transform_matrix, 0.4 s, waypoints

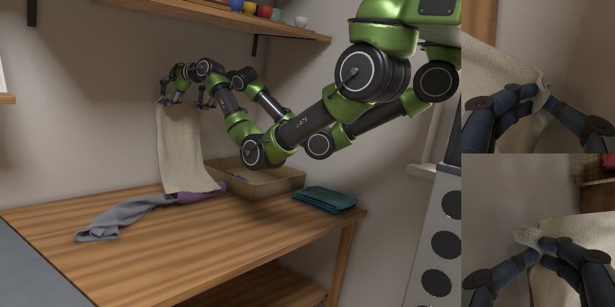R 848 -44 330, 66 0 -75, -75 6 -66, 0, tips 0 -7 142, 12 9 145, -12 8 144. L 851 136 344, 65 0 -76, 75 10 65, 1, tips 0 10 143, 12 -8 143, -12 -9 144. Base. Camera -286 1083 533, 63 -74 -23, -74 -66 13
right matrix: -0.043 -0.753 0.657 0.848 -0.998 0.056 0.000 -0.044 -0.037 -0.656 -0.754 0.330; gripper: 0.000; thumb: 0.000 -0.007 0.142; index: 0.012 0.009 0.145; middle: -0.012 0.008 0.144
left matrix: -0.078 0.752 0.654 0.851 0.995 0.103 0.001 0.136 -0.066 0.651 -0.756 0.344; gripper: 0.001; thumb: 0.000 0.010 0.143; index: 0.012 -0.008 0.143; middle: -0.012 -0.009 0.144
base: 0.000 0.000 0.000

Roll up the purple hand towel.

right matrix: -0.043 -0.742 0.669 0.814 -0.999 0.054 -0.004 -0.042 -0.033 -0.668 -0.743 0.351; thumb: 0.000 0.011 0.132; index: 0.012 -0.005 0.138; middle: -0.012 -0.006 0.138
left matrix: -0.077 0.736 0.673 0.816 0.994 0.105 -0.001 0.138 -0.072 0.669 -0.740 0.361; gripper: 0.000; thumb: 0.000 -0.009 0.133; index: 0.012 0.004 0.139; middle: -0.012 0.006 0.137
